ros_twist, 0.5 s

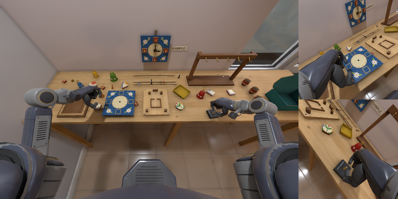R 432 -406 889, 0 0 -100, 91 41 0, 10, tips 17 29 106, 17 65 108, 6 43 74, -10 40 66, -22 39 59. L 437 267 998, 0 -34 -94, -98 17 -6, 18, tips 17 -24 107, 17 -70 107, 6 -44 74, -10 -40 66, -21 -39 59. Base. Head 0 55. Camera 104 0 1487, 57 0 -82, 0 -100 0

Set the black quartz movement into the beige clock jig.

right_twist: {linear: {x: 0.002, y: -0.001, z: -0.049}, angular: {x: 0.00, y: 0.00, z: 0.00}}
right_gripper: {position: 0.010}
right_thumb: {thumb_x: 0.000, thumb_y: 0.000, thumb_z: 0.000}
right_index: {index_x: 0.000, index_y: 0.000, index_z: 0.000}
right_middle: {middle_x: 0.000, middle_y: 0.000, middle_z: 0.000}
right_ring: {ring_x: 0.000, ring_y: 0.000, ring_z: 0.000}
right_little: {little_x: 0.000, little_y: 0.000, little_z: 0.000}
left_twist: {linear: {x: 0.000, y: 0.000, z: 0.000}, angular: {x: 0.00, y: 0.00, z: 0.00}}
left_gripper: {position: 0.018}
left_thumb: {thumb_x: 0.000, thumb_y: 0.000, thumb_z: 0.000}
left_index: {index_x: 0.000, index_y: 0.000, index_z: 0.000}
left_middle: {middle_x: 0.000, middle_y: 0.000, middle_z: 0.000}
left_ring: {ring_x: 0.000, ring_y: 0.000, ring_z: 0.000}
left_little: {little_x: 0.000, little_y: 0.000, little_z: 0.000}
cmd_vel: {linear: {x: 0.000, y: 0.000}, angular: {z: 0.000}}
head: {pan: 0.00, tilt: 0.00}
